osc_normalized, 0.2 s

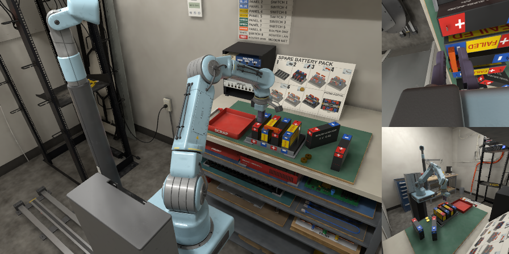R 637 14 162, 0 0 -100, 100 0 0, 19. Base. Camera -372 -425 836, 64 55 -54, 60 -79 -9

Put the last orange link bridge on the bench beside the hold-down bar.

[-0.004, -0.176, -0.005, 0.000, 0.000, 0.000, 0.48, 0.000, 0.000, 0.000]
